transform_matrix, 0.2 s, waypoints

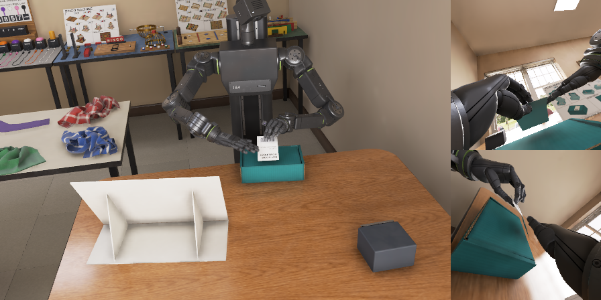R 659 -46 833, 15 36 -92, 37 85 39, 23, tips 47 87 62, 23 118 84, 4 128 88, -15 121 82, -34 103 72. L 609 58 884, 82 -46 -35, -43 -7 -90, 0, tips 10 -35 103, 19 -42 102, 6 -44 102, -11 -62 102, -23 -63 92. Base. Camera 2151 17 1666, -88 -7 -47, -4 100 -8
right matrix: -0.918 0.366 0.155 0.659 0.397 0.845 0.357 -0.046 0.000 0.390 -0.921 0.833; gripper: 0.023; thumb: 0.047 0.087 0.062; index: 0.023 0.118 0.084; middle: 0.004 0.128 0.088; ring: -0.015 0.121 0.082; little: -0.034 0.103 0.072
left matrix: -0.384 -0.428 0.818 0.609 -0.887 -0.074 -0.455 0.058 0.256 -0.901 -0.351 0.884; gripper: 0.000; thumb: 0.010 -0.035 0.103; index: 0.019 -0.042 0.102; middle: 0.006 -0.044 0.102; ring: -0.011 -0.062 0.102; little: -0.023 -0.063 0.092
base: 0.000 0.000 0.000

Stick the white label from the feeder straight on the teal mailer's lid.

right matrix: -0.918 0.365 0.155 0.659 0.397 0.845 0.358 -0.046 -0.001 0.390 -0.921 0.833; gripper: 0.024; index: 0.023 0.121 0.081; middle: 0.004 0.130 0.084; little: -0.034 0.103 0.071
left matrix: -0.366 -0.435 0.822 0.608 -0.890 -0.094 -0.446 0.058 0.271 -0.896 -0.353 0.854; thumb: 0.013 -0.057 0.092; index: 0.018 -0.035 0.098; middle: 0.004 -0.035 0.098
base: -0.001 0.000 0.001
